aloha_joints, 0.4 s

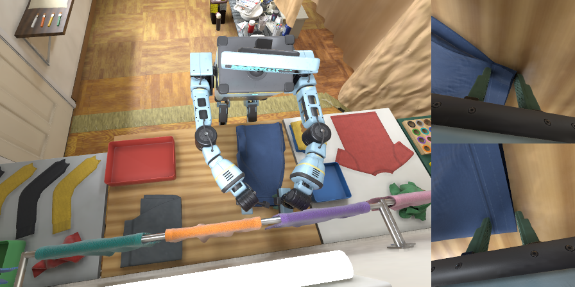R joints 119 3 -93 38 -79 86 -53, 653 -55 806, -12 14 -98, 99 -2 -12, 42. L joints 117 7 -88 39 96 -89 -61, 659 95 799, -13 -14 -98, 99 -6 -12, 42. Torso joints 322. Base. Camera 820 -234 1835, -43 4 -90, 5 100 2
[2.045, 0.121, -1.537, 0.683, 1.681, -1.548, -1.064, 0.38, 2.085, 0.048, -1.623, 0.669, -1.378, 1.509, -0.928, 0.39, 0.322, 0.000, 0.000, 0.000]

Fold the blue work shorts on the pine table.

[2.038, 0.117, -1.536, 0.675, 1.677, -1.543, -1.069, 0.38, 2.070, 0.041, -1.626, 0.655, -1.383, 1.496, -0.936, 0.39, 0.322, 0.000, 0.000, 0.000]
